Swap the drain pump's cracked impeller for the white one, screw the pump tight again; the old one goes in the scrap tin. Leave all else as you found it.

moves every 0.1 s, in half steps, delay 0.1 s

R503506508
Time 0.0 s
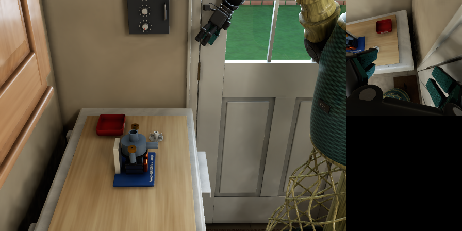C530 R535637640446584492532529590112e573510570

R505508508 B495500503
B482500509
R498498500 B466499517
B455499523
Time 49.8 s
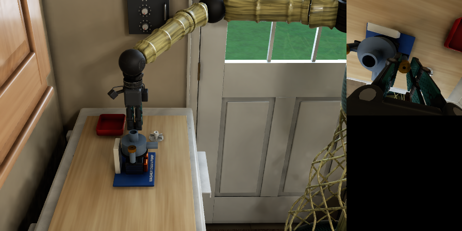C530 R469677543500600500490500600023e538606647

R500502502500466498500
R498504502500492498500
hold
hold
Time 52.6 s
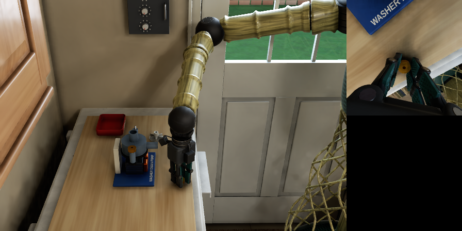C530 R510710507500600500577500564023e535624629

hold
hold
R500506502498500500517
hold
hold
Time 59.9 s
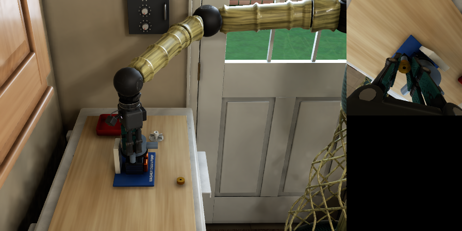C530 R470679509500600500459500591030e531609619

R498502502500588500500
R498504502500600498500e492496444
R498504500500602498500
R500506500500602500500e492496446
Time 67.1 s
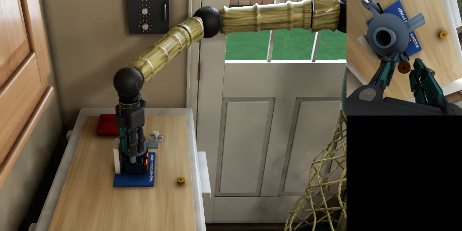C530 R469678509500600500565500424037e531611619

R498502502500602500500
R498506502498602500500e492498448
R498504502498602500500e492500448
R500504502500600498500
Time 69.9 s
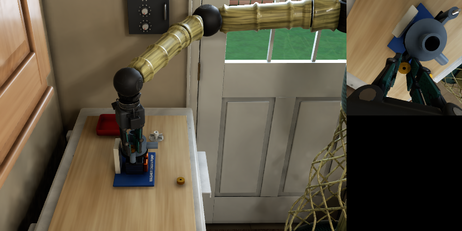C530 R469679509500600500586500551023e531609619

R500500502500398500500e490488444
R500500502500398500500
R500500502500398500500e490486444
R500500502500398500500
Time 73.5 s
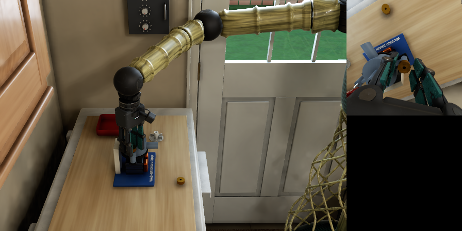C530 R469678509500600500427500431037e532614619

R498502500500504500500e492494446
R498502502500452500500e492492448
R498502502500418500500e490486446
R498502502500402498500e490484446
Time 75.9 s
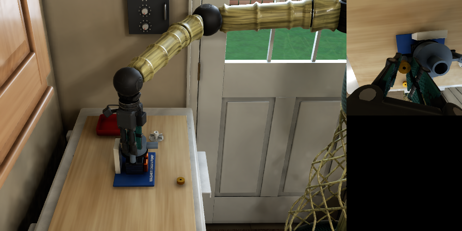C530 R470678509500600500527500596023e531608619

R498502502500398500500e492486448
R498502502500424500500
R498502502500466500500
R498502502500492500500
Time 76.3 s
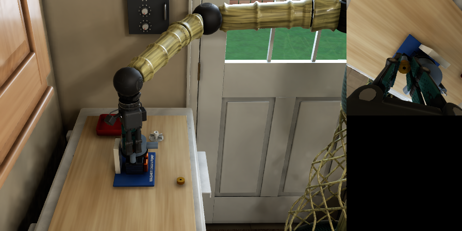C530 R469678509500600500460500591023e530607619

hold
R498502502500500500514
R498502502500508500500
R498502502500520500500e492494446
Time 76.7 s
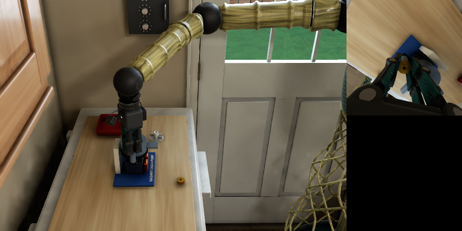C530 R469678509501600500456500590023e530607619

R500502500500546500500
R500504500500578500500e492494446
R500504500500596500500e492496446
R500506502500600500500e492496446
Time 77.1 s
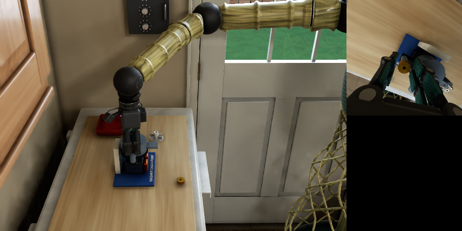C530 R469678509500600500489500599037e530607619

R498504502498602500500e492496448
R500504502498602500500
R500504502500602500500e492494446
R498502502500602498500
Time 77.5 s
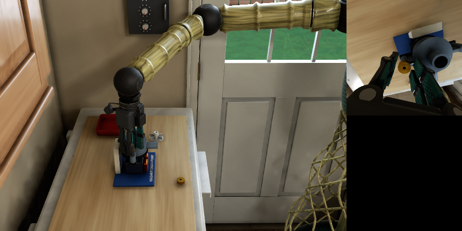C530 R470678509500600500560500580037e531608619

R498504502500602498500e492498444
R498502500500602500500
R500504500500602500500e492500444
R498502502500602500500
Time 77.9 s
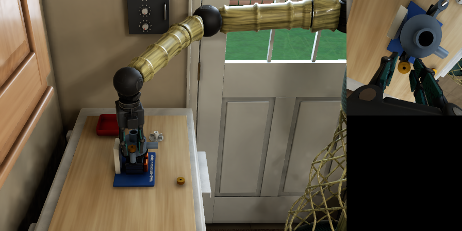C530 R470678509500600500599500516037e531609619

R500504502500602500500e492498446
R498504502500602500500
R500506502498602500500e492500448
R498502502498602500500
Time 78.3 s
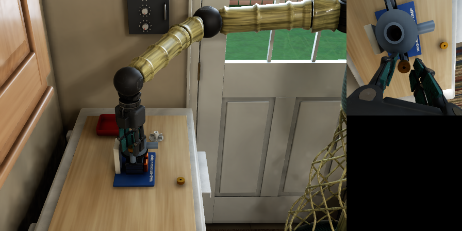C530 R470678509500600500583500444037e531610619

R500504502500602498500e492500444
R498502502500602500500
R500506500500602500500e492498446
R498502502500602500500
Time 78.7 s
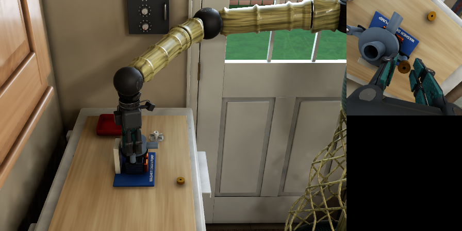C530 R470678509500600500521500402037e531612619

R498504502498602500500e492500446
R498502502498602500500
R500506502500602498500e492500444
R498504500500602500500e492500444
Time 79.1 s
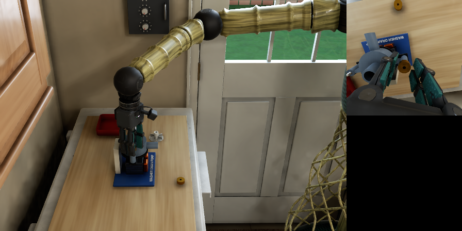C530 R469678509500600500448500415037e531613619

R500504500500576500481
R500502502500526500500
R500504502500472500500e492492448
R498504502500428500500
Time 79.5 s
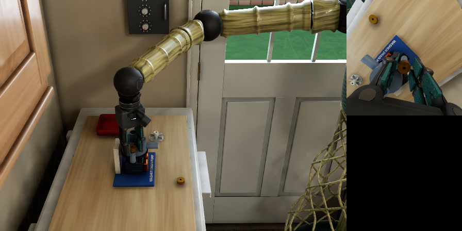C530 R469678509500600500413500451024e531614619

R498504502500406498500e490488444
R498504502500398498500
R498504502500396500500e490482448
R498504502500398500500e490486446
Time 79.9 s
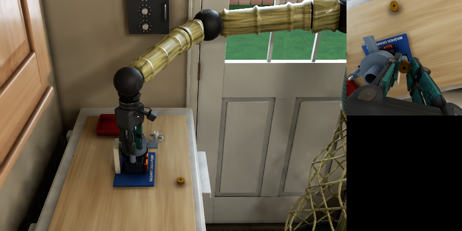C530 R470678509500600500458500409023e531613619

R498504502500398500500
R498504502500398500500e490484446
R498504502500398500500e490490444
R498504502500398500500
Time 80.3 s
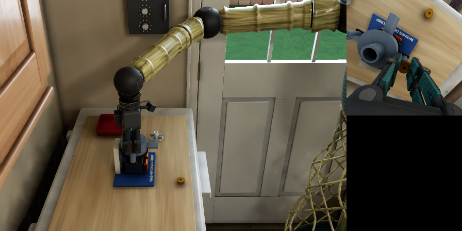C530 R470678509500600500532500405023e531611619

R498504502500396500500e490484446
R498504500500398500500
R498504500500398500500e490486444
R498504500500398500500e490490442
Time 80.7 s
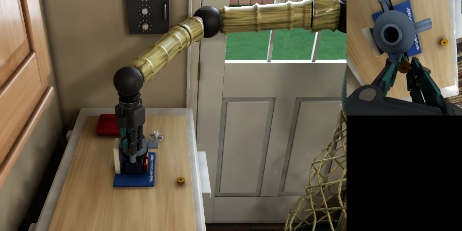C530 R469678509500600500588500453023e531610619

R498504502500398500500
R498504502500398500500e490482446
R498504502500398500500e490488444
R500504500500398500500
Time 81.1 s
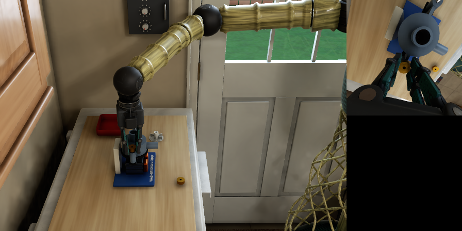C530 R469678509501600500596500527023e531609619

R500504500500396500500e490482444
R500504500500396500500e492492446
R500504500500398500500
R500504502500398500500e490488444
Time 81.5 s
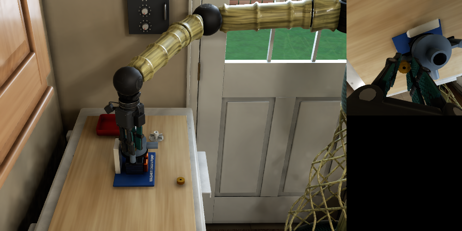C530 R469678509500600500551500586023e531608619

R500504502500398500500
R500504502500398500500e492486450
R500504502500410500500
R500504502500448500500
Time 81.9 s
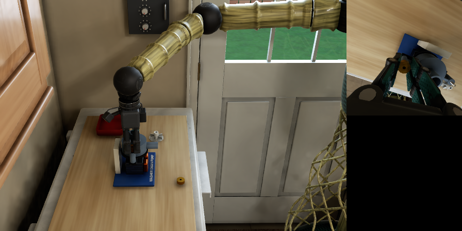C530 R469678509500600500478500598023e530607619

hold
hold
R500504502500512500514e492498446
R500504502500530500500
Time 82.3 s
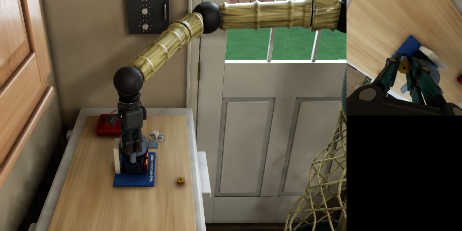C530 R469678509500600500456500590023e530606619

R498504502500562500500e492492446
R498502502500588500500e492494446
R498504500498600500500
R498504500498602500500e492496446
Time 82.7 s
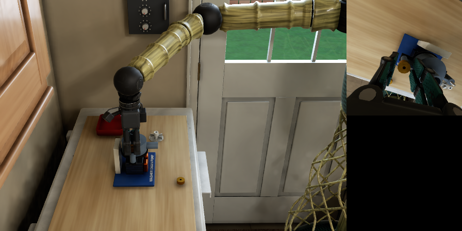C530 R469678509500600500497500600037e531608619

R498502502500602498500
R500504502500602498500e492496444
R500504502500602500500
R500506502500602500500e492498446
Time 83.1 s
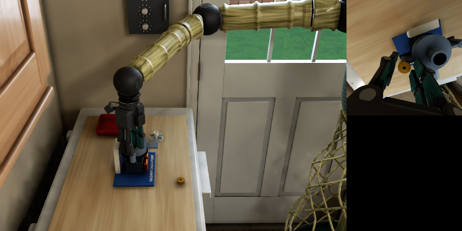C530 R469678509500600500566500575038e531608619

R498502502500602500500
R498504500498600500500e492496448
R498502500498600500500e492498448
R500504502500602498500e492500444
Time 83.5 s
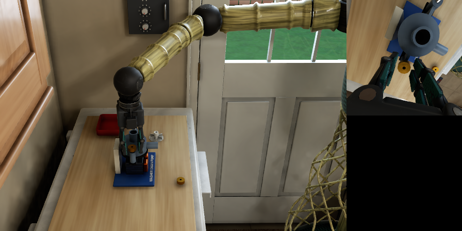C530 R469678509500600500600500509038e531609619

R498502502500602500500
R498504502500602500500e492496446
R500504502500602500500
R500506502500602498500e492498444
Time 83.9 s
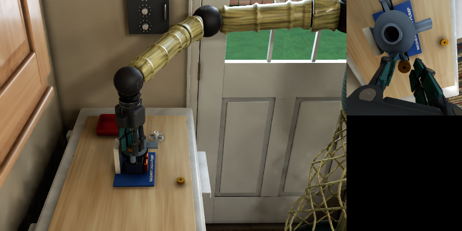C530 R469677509500600500578500438037e531610619

R498502502498602500500e490498444
R500504502498602500500e492502448
R498504502500602500500
R498504502500602498500e492496444
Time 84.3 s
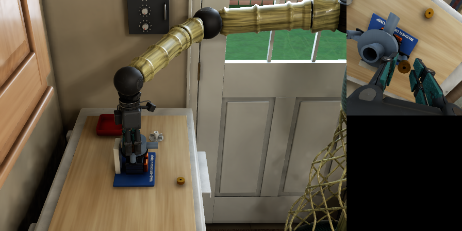C530 R470678509500600500514500401037e531612619

R498502500500602500500
R500504500500602500500e492502444
R500504502498602500500
R500506502498598500481e492500448
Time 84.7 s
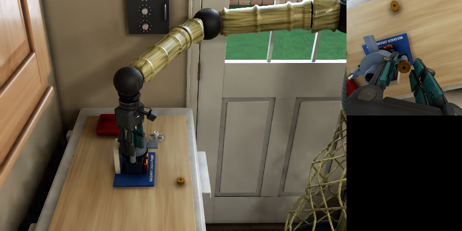C530 R469677508500600500442500419037e531613619

R498504502500564500500
R500504502500516498500
R498504502500462498500e492488448
R498504502500420500500e490486446
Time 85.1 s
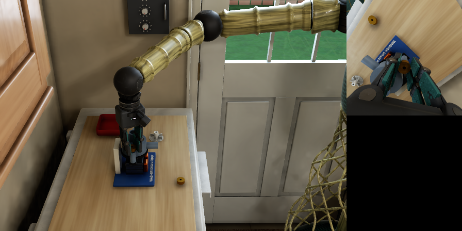C530 R469678509500600500412500453024e531614619

R498504502500400500500e490484446
R498504502500394500500e490480448
R498502502500394500500e490480448
R498502502500396500500e490486446
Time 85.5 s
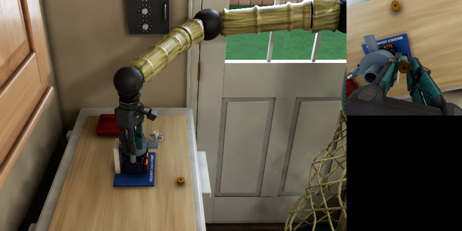C530 R470678509500600500460500408024e531613619

R498502502500396500500
R498502502500396500500e490482446
R498502500500396500500e490484444
R498502500500396500500e490486444
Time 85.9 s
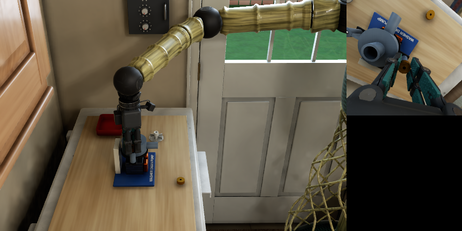C530 R469678509500600500536500407024e531611619

R498502500500396500500e490482444
R498502502500396500500e490486444
R498502502500394502500
R498502502500394502500e490486446
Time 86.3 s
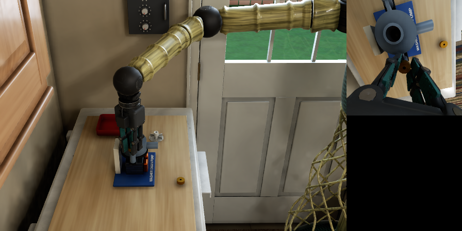C530 R469678509501600500591499458024e531610619

R498502502500396500500
R498504500500396500500e490484444
R500502500500396500500e490486444
R500502500500396500500e490486444
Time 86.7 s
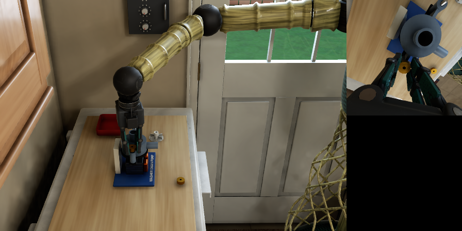C530 R469678509501600500594500534024e531609619

R500500500500396500500e490484444
R500500502500394500500e490486444
R500498502500394500500
R498498502500396500500e490484444
